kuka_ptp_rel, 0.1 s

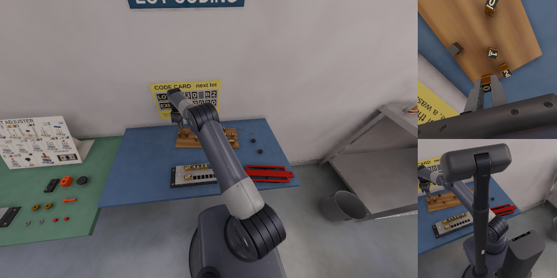R joints -22 71 30 0 79 134, 669 253 73, -1 0 -100, -93 37 1, 15. Torso joints 542. Base. Head -6 50. Camera 18 146 713, 63 -7 -77, -11 -99 0

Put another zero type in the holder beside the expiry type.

PTP_REL {A1 -0.28, A2 -3.55, A3 6.33, A4 -0.02, A5 -2.81, A6 -0.73}
GRIP(0.0)
